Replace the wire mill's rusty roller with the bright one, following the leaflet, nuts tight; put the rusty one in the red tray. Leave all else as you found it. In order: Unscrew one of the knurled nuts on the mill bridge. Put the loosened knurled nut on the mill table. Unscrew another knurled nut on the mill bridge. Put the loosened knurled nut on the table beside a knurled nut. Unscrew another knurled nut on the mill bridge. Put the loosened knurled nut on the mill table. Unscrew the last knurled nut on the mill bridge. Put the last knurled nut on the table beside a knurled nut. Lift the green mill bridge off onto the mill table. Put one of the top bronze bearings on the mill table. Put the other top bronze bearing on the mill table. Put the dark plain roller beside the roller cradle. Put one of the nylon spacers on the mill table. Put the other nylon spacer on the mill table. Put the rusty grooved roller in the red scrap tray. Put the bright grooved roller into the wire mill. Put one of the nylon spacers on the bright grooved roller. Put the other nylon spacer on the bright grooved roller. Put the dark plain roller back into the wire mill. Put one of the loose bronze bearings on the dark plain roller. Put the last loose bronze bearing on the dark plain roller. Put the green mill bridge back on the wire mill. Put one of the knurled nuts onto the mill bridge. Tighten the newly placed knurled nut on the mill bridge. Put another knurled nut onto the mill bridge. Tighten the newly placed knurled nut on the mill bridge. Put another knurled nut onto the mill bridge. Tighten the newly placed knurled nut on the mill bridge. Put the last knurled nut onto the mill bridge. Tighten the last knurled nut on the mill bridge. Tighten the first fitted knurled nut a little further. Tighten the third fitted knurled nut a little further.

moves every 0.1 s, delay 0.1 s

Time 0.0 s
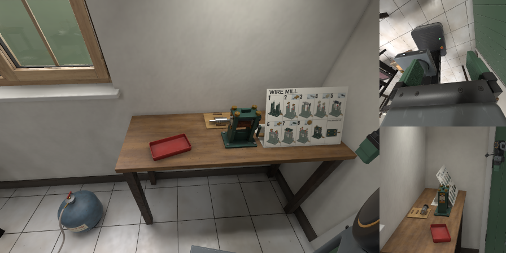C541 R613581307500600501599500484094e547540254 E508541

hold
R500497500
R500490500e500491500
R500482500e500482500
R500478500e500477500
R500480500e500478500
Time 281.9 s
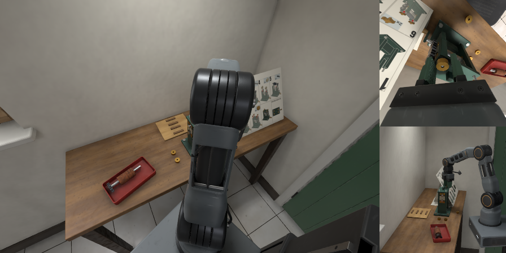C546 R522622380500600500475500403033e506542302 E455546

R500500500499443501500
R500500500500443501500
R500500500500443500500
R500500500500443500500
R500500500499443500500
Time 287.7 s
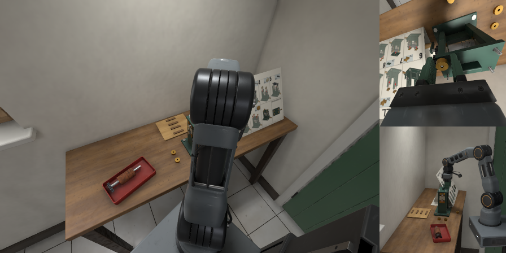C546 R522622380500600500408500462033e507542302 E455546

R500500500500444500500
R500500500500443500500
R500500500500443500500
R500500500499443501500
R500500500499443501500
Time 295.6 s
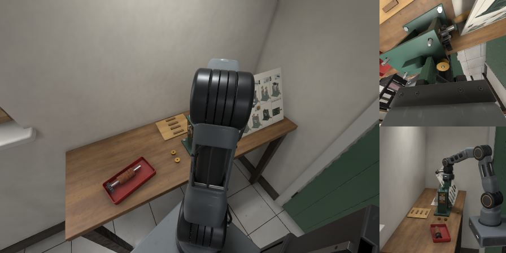C546 R522622380501600500594499534033e507542302 E455546

R500500500500444500500
R500500500500444500500
R500500500499446500467
R500500500500461500500
R499500500500478500500
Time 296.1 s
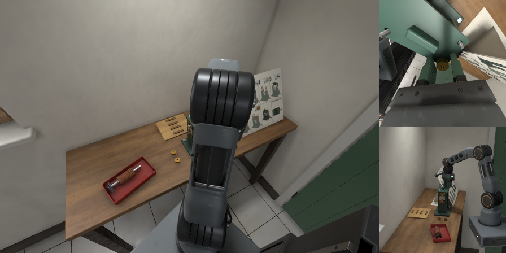C546 R522622380500600500522500597033e507542302 E455546

R500500500500490500500
hold
hold
hold
hold
R500500500500522500500
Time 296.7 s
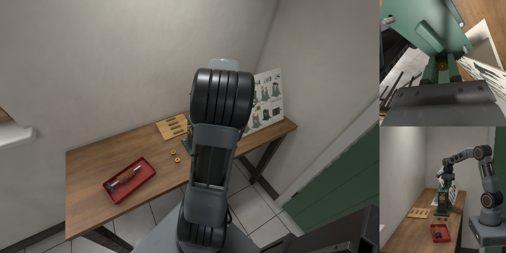C546 R522622380500600500509500600023e507542302 E455546

R500500500500543500500
R500500500500552499500
R500500500500553499500
R500500500501553499500
R500500500501552499500
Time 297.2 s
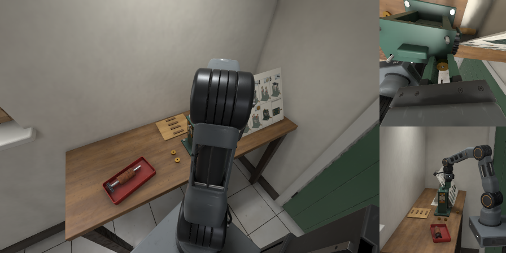C546 R522622380500600500577500563023e506542302 E455546

R500500500501552499500
R500500500500553499500
R500500500500553499500
R499500500501552499500
R499500500501552499500
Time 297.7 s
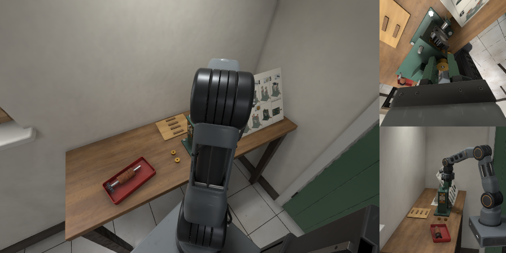C546 R522622380500600500596500473023e507542302 E455546

R499500500500552499500
R499500500500553500500
R499500500500553500500
R499500500500553499500
R498500500500552499500
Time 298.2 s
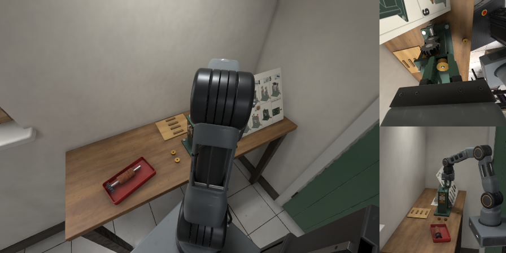C546 R522622380500600500532500405023e507542302 E455546

R498500500500552499500
R498500500500553500500
R498500500500553500500
R498500501500552500500
R498500501501552500500
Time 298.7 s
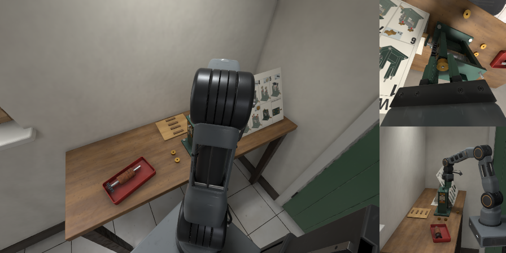C546 R522622380500600500440500420023e506542302 E455546

R498500501501549499500
R499500501500531499500
R499500501500512500500
hold
hold
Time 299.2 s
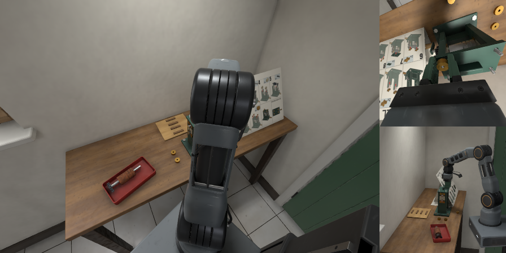C546 R522622380500600499406500465023e507542302 E455546

R499500501500499500511
hold
hold
hold
R500498500
R500488500
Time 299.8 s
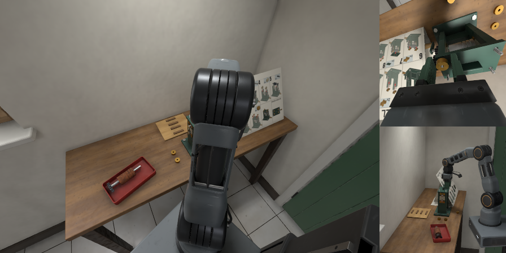C546 R522622380500600499406500465034e507542302 E455546

R499477499501497500500
R491473494500482500500
R481474488500466500500
R473480483500458500500
R469487480500455500500
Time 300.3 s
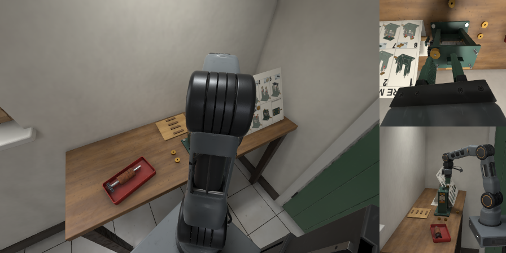C546 R517611376500600500423500436034e505540296 E455546

R466495478499455500500
R465501478499455500500
R466507478499455500500
R468512479499455501500
R470518481499455501500
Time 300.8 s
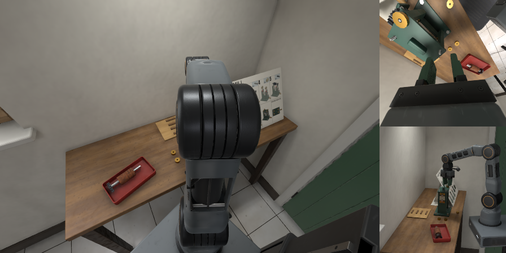C546 R499610365501600500496500400034e501538284 E455546

R472523482499455501500
R475528484500455501500
R478531486500455501500
R482534488499455500500
R485537490499455500500
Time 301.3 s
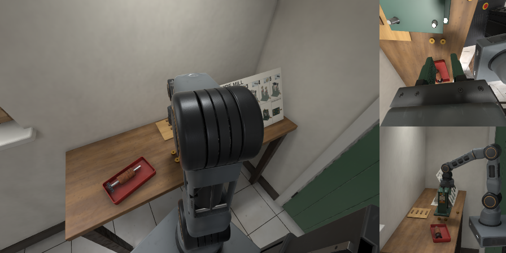C546 R485624357500600500571500430034e500537281 E455546

R488539492500455501500
R491539494500455501500
R493540496500455500500
R495540497500456500500
R497536498500460501500
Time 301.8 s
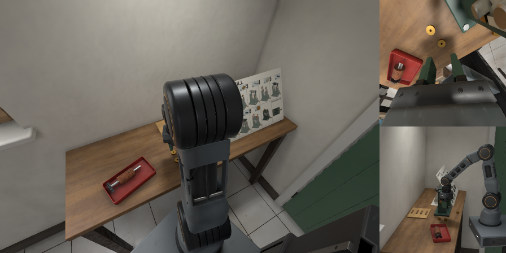C546 R479646353501600500600499506034e497539291 E455546

R499529498500467501500
R500517500500480500500
hold
R500500500
hold
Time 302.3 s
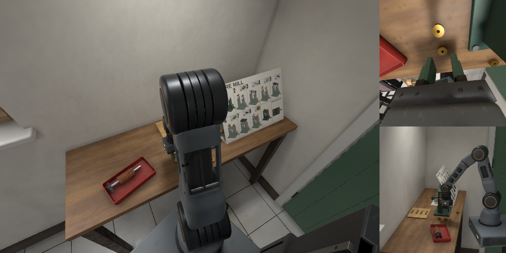C546 R479656353500600500590500544034e494541300 E455546

R500502500
R500512500
R500522500
R500524500
R500520500
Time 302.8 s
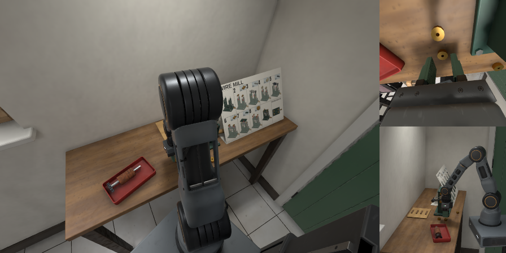C546 R479662353500600500590500544034e493543304 E455546

R500517500
R500515500
R500509500
hold
hold
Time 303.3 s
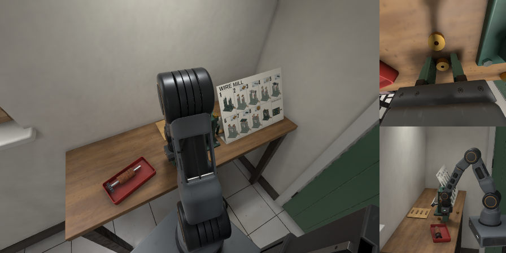C546 R479669353500600500590500544034e491546311 E455546

R500500500500500500466
hold
hold
hold
hold
hold
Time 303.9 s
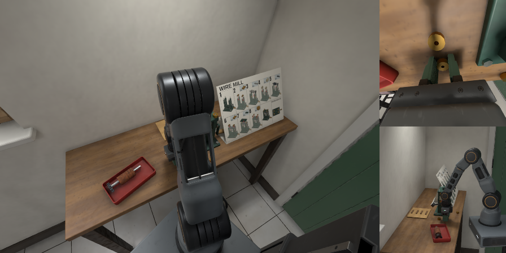C546 R479669353500600500590500544024e491546311 E455546

hold
hold
R500489500
R500477500500497500500
R500468500500483500500
R500464501500468500500
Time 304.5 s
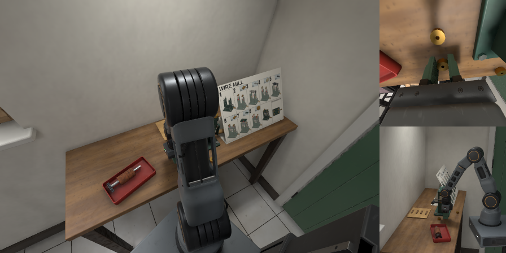C546 R479663353500600500588500548023e492544307 E455546

R501460503500459500500
R502458504499455500500
R503458506499454500500
R504458508499454500500
R505459510500455500500
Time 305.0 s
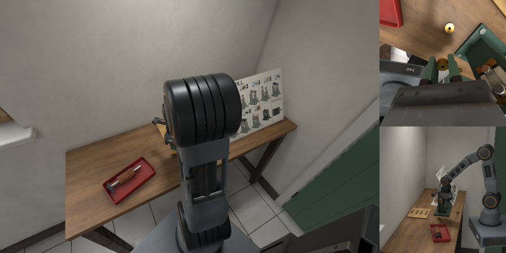C546 R480641355500600500529500596023e497539292 E455546

R506460512500455500500
R508461515500454500500
R510463519499454500500
R513467523499454500500
R514472527500454500500
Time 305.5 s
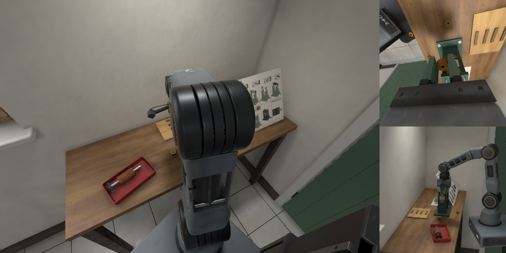C546 R484620363500600500448500585023e499538285 E455546

R517479531500454500500
R518487533500455500500
R516500529500460500500
R512510521500467500500
R506510511501481500500
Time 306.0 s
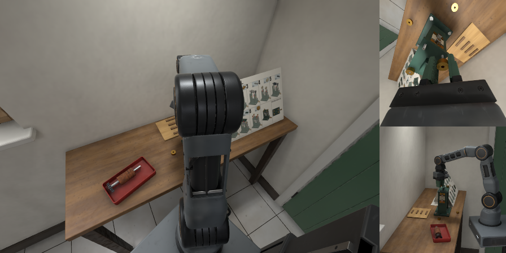C546 R493614378500600499403500523023e499540296 E455546

R502504504501493500500
hold
hold
R500503499
R499506498
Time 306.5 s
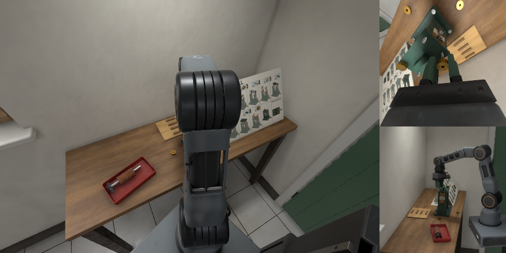C546 R494616380500600500401500512023e500541299 E455546

R499508498
R500508499
R500505500
hold
R500500500
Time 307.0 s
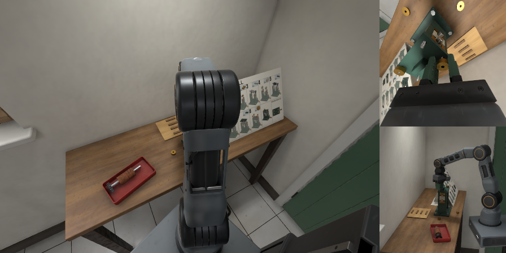C546 R494619379500600500401500512023e500541299 E455546

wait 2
R500504500
R500509500500504500500
R500507500500523500500
R499503500500544500500
R499502500500554500500
R499502500500556500500
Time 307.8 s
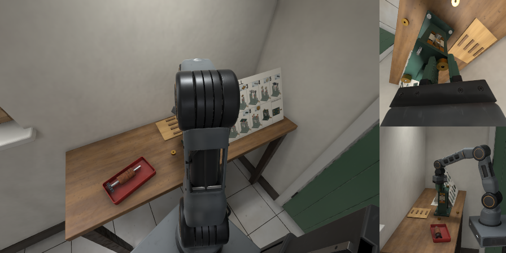C546 R494621379500600500410500543023e499541300 E455546

R499502500500557500500
R499502500500557499500
R499502501500557499500
R499502501500557500500
R499502501500557500500
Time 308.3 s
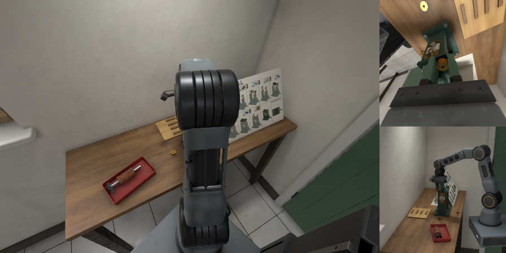C546 R494621380500600500491500600023e499541300 E455546

R499501501500557500500
R499501501500557500500
R499501501500557499500
R499501501500557499500
R500501501501557499500
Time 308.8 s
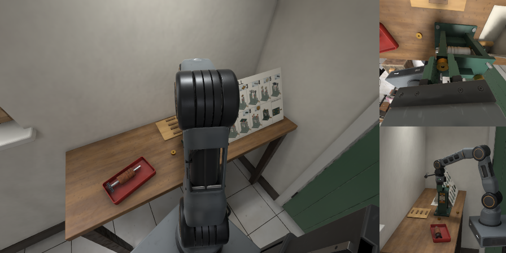C546 R494621380500600499581500558023e499541301 E455546

R500501501501557499500
R500501501501557499500
R500501500501557499500
R500501500501557499500
R500501500500556499500
